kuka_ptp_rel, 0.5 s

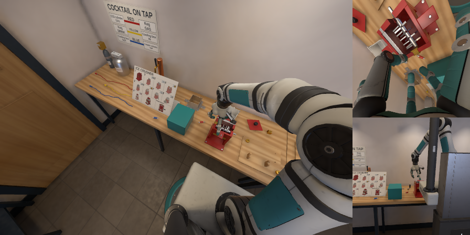R joints -30 10 121 -16 41 -49, 493 199 233, 23 -7 -97, 1 100 -8, 40, tips 0 -27 147, 111 -36 129, 16 23 147, -17 23 147, -111 -36 129. Torso joints 706. Base. Camera 3 223 840, 48 28 -83, 50 -87 0

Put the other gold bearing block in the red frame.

GRIP(158.1)
SET_thumb({thumb_x 0.0, thumb_y -55.7, thumb_z -0.2})
SET_index({index_x 1.5, index_y -0.8, index_z -0.8})
SET_middle({middle_x 32.6, middle_y 45.0, middle_z -0.8})
SET_ring({ring_x -32.7, ring_y 45.0, ring_z -1.2})
